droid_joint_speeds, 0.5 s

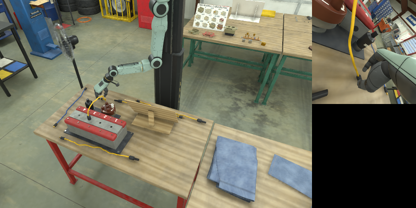R joints 51 -1 91 0 -52 -24, 399 -390 43, -14 -22 -97, 85 -53 0, 18, tips 19 30 148, 20 83 150, 8 52 89, -13 48 79. Torso joints 825. Base. Camera 1439 591 1186, -67 -31 -67, -41 91 -2

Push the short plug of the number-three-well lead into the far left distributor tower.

[0.04, 0.03, -0.17, 0.06, 0.14, -0.06, 0.84, 0.000, 0.000, 0.000, 0.000, 0.000, 0.000, 0.000, 0.000, 0.000, 0.000, 0.000, 0.000, 0.000, 0.000, 0.000, 0.000]
